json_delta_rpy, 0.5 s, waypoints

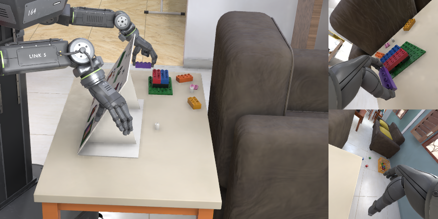R 520 -227 242, 0 0 -100, 100 0 0, 81, tips 13 -10 103, 18 89 104, 3 90 105, -11 90 102, -24 88 86. L 175 530 72, -1 0 -100, -86 -51 1, 60, tips 13 -3 104, 20 -75 105, 5 -75 105, -8 -35 49, -18 -35 44. Base. Camera 1198 -1279 923, -40 80 -45, 88 47 5

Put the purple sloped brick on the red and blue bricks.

{"right": {"position": {"x": 0.3, "y": 0.3, "z": -0.2}}, "left": {"position": {"x": 70.4, "y": 22.0, "z": 0.3}, "rotation": {"roll": 0.4, "pitch": -0.1, "yaw": -0.4}, "grip": 0.56, "thumb": {"thumb_x": 0.5, "thumb_y": -4.3, "thumb_z": -0.1}, "index": {"index_x": 0.0, "index_y": 2.5, "index_z": 0.0}, "middle": {"middle_x": 0.0, "middle_y": 2.5, "middle_z": 0.0}, "ring": {"ring_x": 0.1, "ring_y": 0.0, "ring_z": 2.7}, "little": {"little_x": 1.0, "little_y": 1.0, "little_z": 1.2}}, "base": {"forward": 0.1, "left": 0.0, "turn_left": 0.0}}
